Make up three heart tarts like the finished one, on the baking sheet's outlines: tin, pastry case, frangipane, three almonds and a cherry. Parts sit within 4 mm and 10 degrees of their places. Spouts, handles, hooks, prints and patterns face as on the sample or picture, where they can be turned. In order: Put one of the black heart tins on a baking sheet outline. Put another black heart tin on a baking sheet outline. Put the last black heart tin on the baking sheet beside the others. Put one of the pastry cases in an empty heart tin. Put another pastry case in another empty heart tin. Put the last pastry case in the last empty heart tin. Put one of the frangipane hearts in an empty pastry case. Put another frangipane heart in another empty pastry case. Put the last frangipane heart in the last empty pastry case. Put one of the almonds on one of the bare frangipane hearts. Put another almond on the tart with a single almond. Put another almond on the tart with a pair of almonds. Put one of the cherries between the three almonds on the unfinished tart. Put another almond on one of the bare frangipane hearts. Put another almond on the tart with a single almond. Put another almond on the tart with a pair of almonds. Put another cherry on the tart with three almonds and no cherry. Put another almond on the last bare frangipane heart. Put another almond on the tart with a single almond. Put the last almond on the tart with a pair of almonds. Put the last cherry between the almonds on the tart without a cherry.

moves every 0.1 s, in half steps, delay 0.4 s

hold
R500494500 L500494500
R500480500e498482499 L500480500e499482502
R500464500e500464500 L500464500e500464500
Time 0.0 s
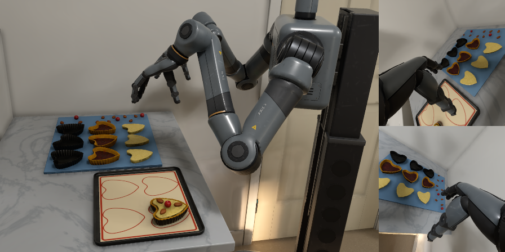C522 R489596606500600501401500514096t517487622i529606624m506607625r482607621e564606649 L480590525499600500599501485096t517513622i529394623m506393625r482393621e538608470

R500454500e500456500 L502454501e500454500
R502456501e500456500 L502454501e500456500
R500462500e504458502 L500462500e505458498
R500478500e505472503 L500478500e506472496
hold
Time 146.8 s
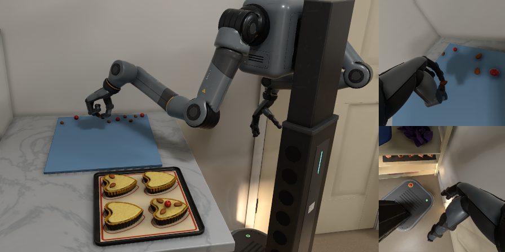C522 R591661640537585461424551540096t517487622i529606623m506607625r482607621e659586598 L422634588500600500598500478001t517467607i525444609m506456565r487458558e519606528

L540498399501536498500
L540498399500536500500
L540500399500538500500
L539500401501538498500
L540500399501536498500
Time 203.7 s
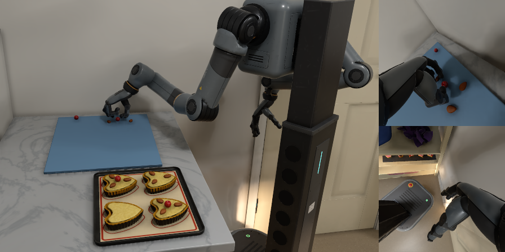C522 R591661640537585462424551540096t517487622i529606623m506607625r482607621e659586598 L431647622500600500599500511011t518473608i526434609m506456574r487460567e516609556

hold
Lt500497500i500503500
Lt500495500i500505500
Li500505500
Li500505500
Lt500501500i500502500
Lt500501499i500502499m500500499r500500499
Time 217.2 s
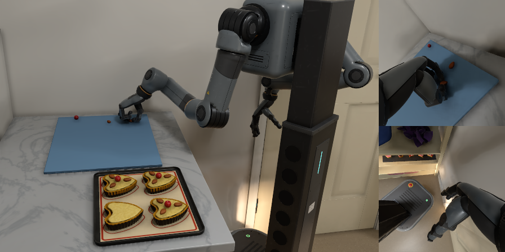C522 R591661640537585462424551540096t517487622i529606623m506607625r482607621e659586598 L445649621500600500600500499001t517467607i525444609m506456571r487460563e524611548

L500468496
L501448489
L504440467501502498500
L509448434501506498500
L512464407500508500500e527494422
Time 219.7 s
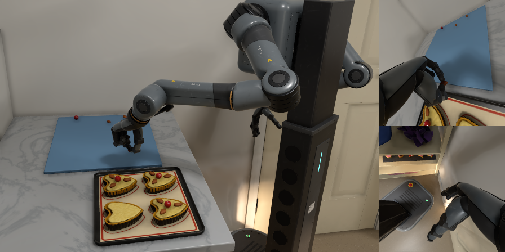C522 R591661640537585461424551540096t517487622i529606623m506607625r482607621e659586598 L459634517500600500574500433001t517467608i525444610m506456566r487459559e563572489

L515500392498522499500e466488482
L514502394500518500500e464480479
L515504395500516500500
L514508403498512499500
L512514417498510499500
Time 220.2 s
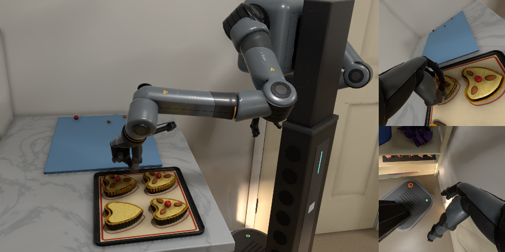C522 R591661640537585461424551540096t517487622i529606623m506607625r482607621e659586598 L464634488500600500556500417001t517467608i525444610m506456566r487459559e558577490

L508518440498508499500
L504518467
L502514486
hold
hold
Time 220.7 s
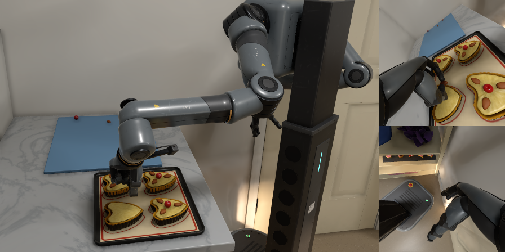C522 R591661640537585461424551540096t517487622i529606623m506607625r482607621e659586598 L467636465500600501546501411001t517467608i525444610m506456566r487459559e549574486

hold
hold
hold
L500508500500502500500
L500516500
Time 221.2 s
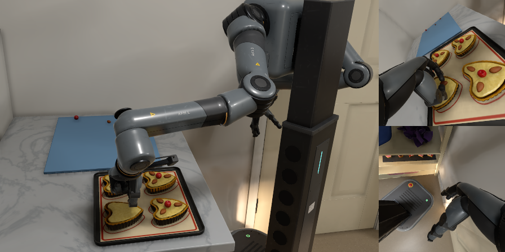C522 R591661640537585462424551540096t517487622i529606623m506607625r482607621e659586598 L468639460500600500544500410001t517467608i525444610m506456566r487459559e545574486

L500522500
L500524500
L500520500
L500514500
hold
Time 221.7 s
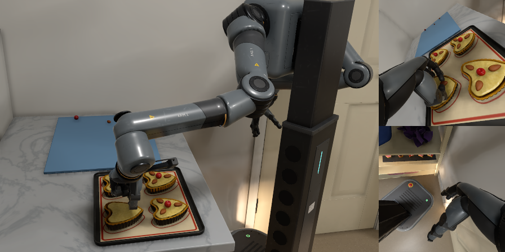C522 R591661640537585462424551540096t517487622i529606623m506607625r482607621e659586598 L468642460500600500544500410001t517467608i525444610m506456566r487459559e544575487

hold
hold
Lt500498499i500503498
Lt500501500i500501500
Li500499500
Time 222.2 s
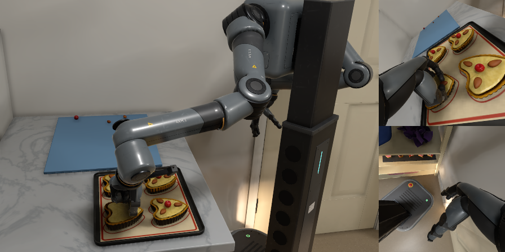C522 R591661640537585462424551540096t517487622i529606623m506607625r482607621e659586598 L468645460500600500544500410001t517467608i525444610m506456566r487459559e543576487

Lt500502500i500498500
Lt500502500i500497500
Lt500503500i500496500
Lt500506500i501492500m500500504r500501504
Lt500504500m500500506r500501505
Lt500502500m500500506r500501506
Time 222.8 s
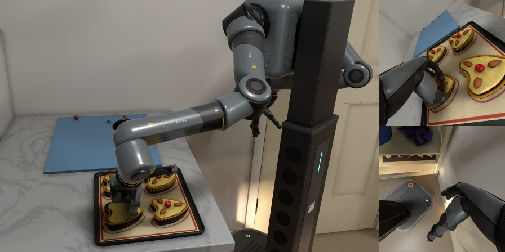C522 R591661640537585462424551540096t517487622i529606623m506607625r482607621e659586598 L468645460500600500544500410003t517469608i525443610m506456566r487459559e543576487

Li500499499m500500505r500500504
L500494500t500499500r500500503
L500484500m500500502
L498470510
L493456525500498500500m500500501
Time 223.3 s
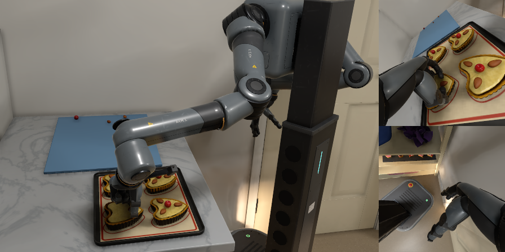C522 R591661640537585462424551540096t517487622i529606623m506607625r482607621e659586598 L468645460500600500544500410012t517474608i526435610m506456571r487460563e543576487

L486456549500494500500
L477468578500488500500
L474482598501482498500
L472492604501476498500
L473498602501470498500e533516515
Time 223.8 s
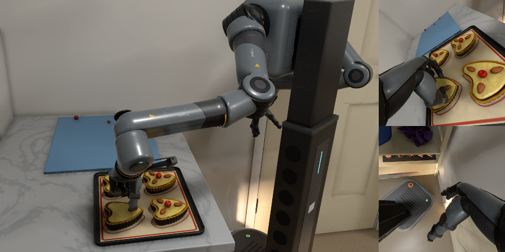C522 R591661640537585462424551540096t517487622i529606623m506607625r482607621e659586598 L466638463500600500545500411011t517473608i526435609m506456574r487460566e548574487

L473500602503466499500
L473502602503462497500
L470502603503460497500
L470502603501462498500
L472502604501462498500
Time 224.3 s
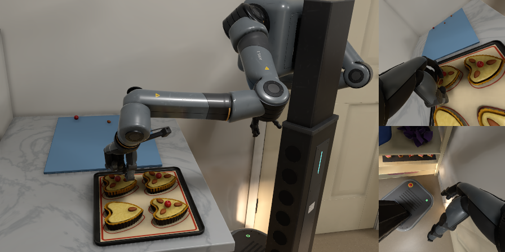C522 R591661640537585462424551540096t517487622i529606623m506607625r482607621e660586598 L459634489502600500563499422010t517473608i526435609m506456575r487460566e557579491

L472500604503460499500
L472500604503460499500e487554551
L472500604503460499500e479560561
L472502604503460499500e472560566
L471502601503460499500e466558573
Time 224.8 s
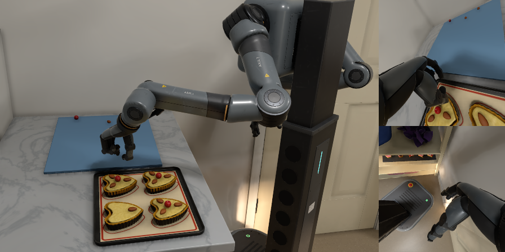C522 R591661640537585462424551540096t517487622i529606623m506607625r482607621e660586598 L452634514504600502584498446010t517473608i526435609m506456575r487460566e559585496

L471500601503460499500
L473500602501462498500
L473502602501462498500e447532557
L470500603503460499500e444524555
L471500601502460501500e440520558
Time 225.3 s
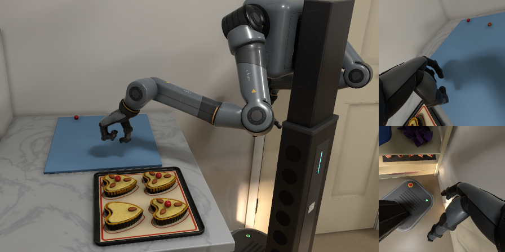C522 R591661640537585462424551540096t517487622i529606623m506607625r482607621e660586598 L444634545503600507599498484010t517473608i526435609m506456575r487460566e551603517

L473500602502462501500e437516561
L472500604502462501500e428510560
L472502604503460499500e428504566
L473502602503460499500e434498577
L473504602504464502500e433492575
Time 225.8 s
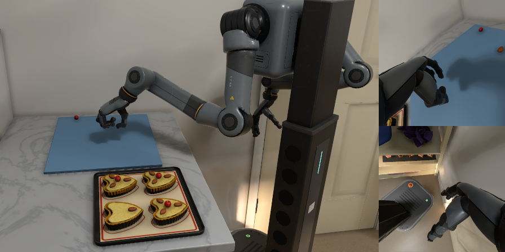C522 R591661640537585462424551540096t517487622i529606623m506607625r482607621e659586598 L436634573501599510598497521010t517473608i526435609m506456575r487460566e535610533

L473508602504468502500e438486577
L475516592502474501500e445482572
L479524579502480501500e451478554
L485526552502484501500e467484538
L493524525502490501500
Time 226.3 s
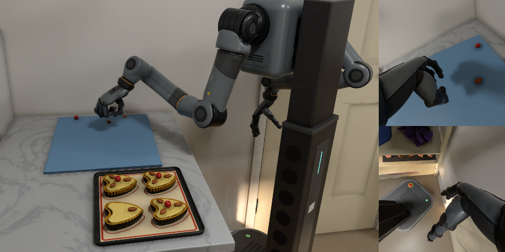C522 R591662640537585462424551540096t517487622i529606623m506607625r482607621e660586598 L428635601496599512585496553010t517473608i526435609m506456575r487460566e516609553

L499518511
hold
L500500500500500500500
hold
hold
